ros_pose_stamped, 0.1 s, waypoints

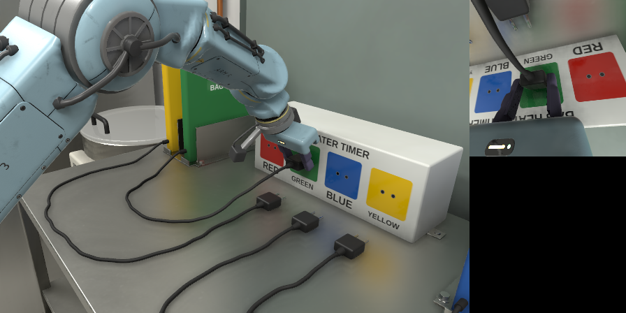R 754 113 76, 49 0 -87, 0 100 0, 40. Camera 228 -356 371, 58 71 -39, 77 -63 1
pose: {position: {x: 0.7537, y: 0.1131, z: 0.0765}, orientation: {x: -0.001, y: 0.968, z: -0.002, w: 0.252}}
gripper: {position: 0.0402}

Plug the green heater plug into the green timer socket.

pose: {position: {x: 0.7533, y: 0.1152, z: 0.0772}, orientation: {x: 0.003, y: 0.968, z: -0.003, w: 0.253}}
gripper: {position: 0.0496}
